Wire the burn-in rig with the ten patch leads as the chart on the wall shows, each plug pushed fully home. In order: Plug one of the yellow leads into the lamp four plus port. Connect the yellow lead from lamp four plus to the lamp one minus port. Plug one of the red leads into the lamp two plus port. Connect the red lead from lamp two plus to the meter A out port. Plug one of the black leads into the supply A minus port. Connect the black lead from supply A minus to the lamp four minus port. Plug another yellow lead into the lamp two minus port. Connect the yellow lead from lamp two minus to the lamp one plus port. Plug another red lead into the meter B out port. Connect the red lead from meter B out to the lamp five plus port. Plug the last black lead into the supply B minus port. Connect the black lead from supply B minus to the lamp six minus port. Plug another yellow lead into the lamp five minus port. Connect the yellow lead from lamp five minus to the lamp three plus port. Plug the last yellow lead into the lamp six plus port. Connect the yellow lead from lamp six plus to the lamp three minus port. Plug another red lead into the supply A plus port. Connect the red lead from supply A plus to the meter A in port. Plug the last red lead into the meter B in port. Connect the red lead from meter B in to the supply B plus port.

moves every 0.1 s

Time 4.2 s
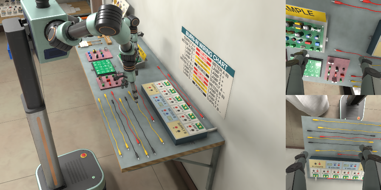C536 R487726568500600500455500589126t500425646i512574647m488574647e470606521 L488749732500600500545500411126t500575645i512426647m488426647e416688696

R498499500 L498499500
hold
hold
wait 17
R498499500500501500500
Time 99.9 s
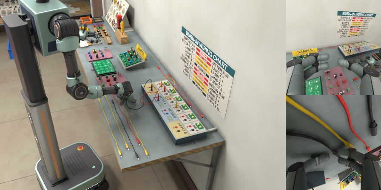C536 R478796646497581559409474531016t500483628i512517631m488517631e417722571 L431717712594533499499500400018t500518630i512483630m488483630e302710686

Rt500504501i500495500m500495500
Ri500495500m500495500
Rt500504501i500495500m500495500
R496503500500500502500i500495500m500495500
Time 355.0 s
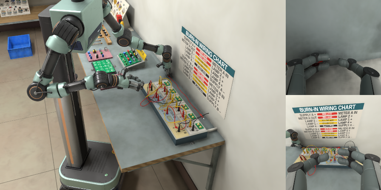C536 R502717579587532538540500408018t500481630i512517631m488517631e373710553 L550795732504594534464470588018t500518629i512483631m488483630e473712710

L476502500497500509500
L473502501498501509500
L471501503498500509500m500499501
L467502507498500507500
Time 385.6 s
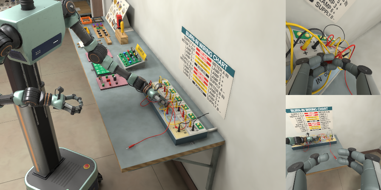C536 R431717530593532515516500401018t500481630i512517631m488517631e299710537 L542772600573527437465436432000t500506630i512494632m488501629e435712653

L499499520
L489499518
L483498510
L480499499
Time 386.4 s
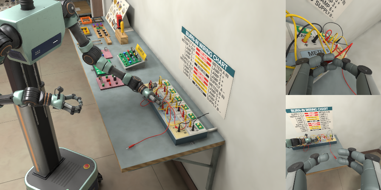C536 R430717531593532515516500401018t500481630i512517631m488517631e299710537 L534772599573527437465436432000t500506630i512494632m488501629e425717657

L515497506
L512497510
hold
hold
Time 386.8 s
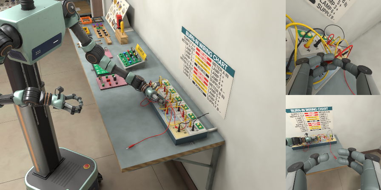C536 R431717531593532515516500401018t500481630i512517631m488517631e299710537 L539771602573527437465436432000t500506630i512494632m488501629e430715656

hold
L499498500
hold
hold
hold
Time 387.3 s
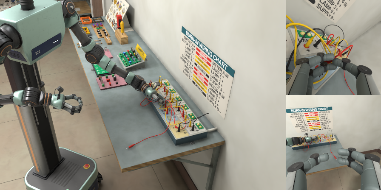C536 R430717531593532515516500401018t500481630i512517631m488517631e299710537 L538771602573527437465436432000t500506630i512494632m488501629e430715656

hold
L498500501502500504500
L499501502504499507500
L500501502504499506500
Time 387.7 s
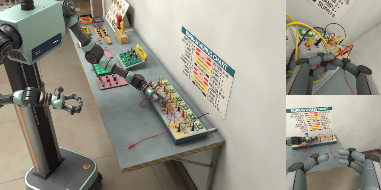C536 R431717531593532515516500401018t500481630i512517631m488517631e299710537 L538772602571533438469436430000t500506630i512494632m488501629e429715657

L500501501
L499503500
L499505500
L499505500
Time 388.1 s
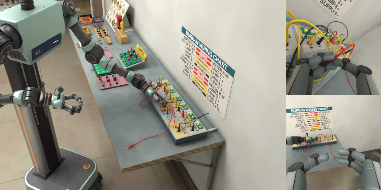C536 R431717531593532515516500401018t500481630i512517631m488517631e299710537 L538774602571535439471436429000t500506630i512494632m488501629e429715657

L499505501
hold
L498502501t500491493i500510494m500504497
Lt500489492i500511493m500505496
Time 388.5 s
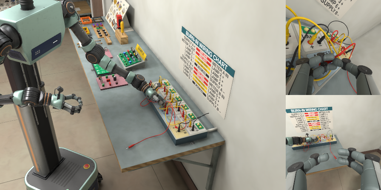C536 R430717531593532515516500401018t500481630i512517631m488517631e299710537 L538775602571535439470436429000t500507630i512494632m488502629e430714656

L499502500t500488491i500513493m500506496
Lt500486490i500514492m500507495
Lt500485488i500515491m500508494
Lt500483487i500516490m500509493
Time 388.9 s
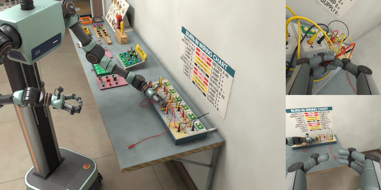C536 R430717531593532515516500401018t500481630i512517631m488517631e299710537 L539775602571535439470437429000t500506630i512495632m488502629e431714656

L498502501503500504500
L498502501506500507500
L498502502507500509500
L498503503508500510500
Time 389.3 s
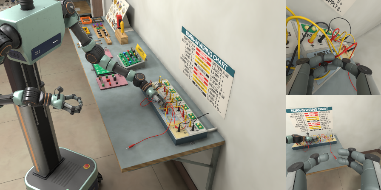C536 R430717531593532515516500401018t500481630i512517631m488517631e299710537 L538775602568544441475439425000t500506630i512495631m488502629e430715656

L498504503509500511500
L498505504509499510500
L498507505505499506500
L498509505
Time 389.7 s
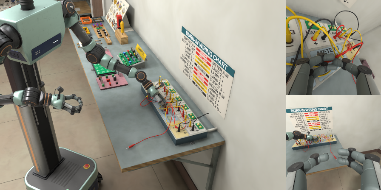C536 R430717530593532515516500401018t500481630i512517631m488517631e299710537 L539776602562557447482444419000t500507630i512495631m488503629e431714656

L497513505
L496515505
L496517504
L497516504
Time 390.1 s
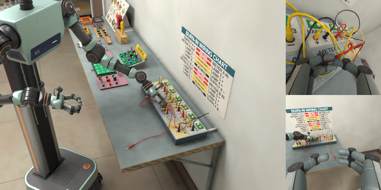C536 R430717530593532515516500401018t500481630i512517631m488517631e299710537 L538778603563557447482444419000t500507630i512495631m488503629e432713655

L498512503
hold
hold
hold
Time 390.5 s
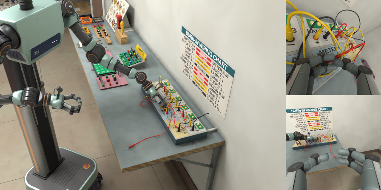C536 R430717530593532515516500401018t500481630i512517631m488517631e299710537 L538778603563557447482444419000t500507630i512495631m488503629e433713655

L498505502501500501500
L498498500500500500500t500483487i500515491
L499497500t500489491i500509494m500501496
Lt500502497i500497498m500490500
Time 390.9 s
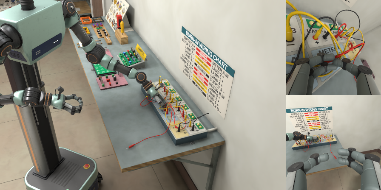C536 R431717531593532515516500401018t500481630i512517631m488517631e299710537 L538778603563557447482444419000t500507630i512495631m488503629e431714655

Lt500510499i500489499m500485501
Lt500512500i500488500
Lt500511501i500489500m500487502
Lt500505501i500495501
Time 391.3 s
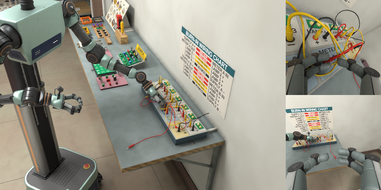C536 R430717531593532515516500401018t500481630i512517631m488517631e299710537 L538777603563557447482444419017t500519629i512483630m488486630e431714655

Lt500501500i500499500
L499499500t500499500
Li500501500
L498499501
L498499502
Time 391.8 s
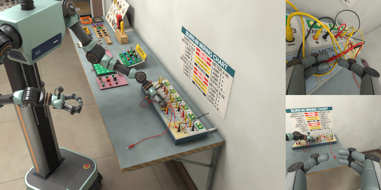C536 R431717531593532515516500401018t500481630i512517631m488517631e299710537 L538778603563557447482444419018t500518629i512483630m488483630e431714656

L497499502
L496497502
R498501499500500501500 L494494504
R494510493500501505500 L489486506
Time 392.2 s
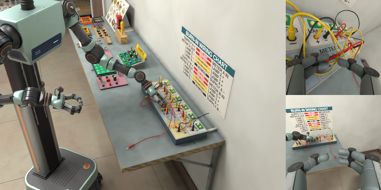C536 R430717530593533515516500401018t500481630i512517631m488517631e298710536 L537777604563557447482444419018t500518629i512483630m488483630e429715657

R489521486499503510500 L483476507
R483531479498506518500 L474465506500500499500
R480537473498508524500 L468458505500502497500
R478540468498509528500 L463455502501505495500
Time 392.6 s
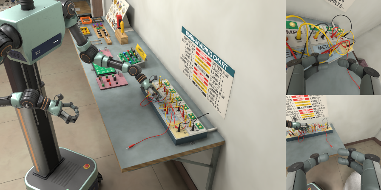C536 R424729522584554508509501400018t500481630i512517631m488517631e297706526 L527764607563556447480445419018t500518629i512483630m488483630e417719667

R477542466498509530500 L460455499502508492500
R477542465498509531500 L458456497503510490500
R477541464497510531500 L457457495504512489500
R476539464497510532500 L455458494504513488500
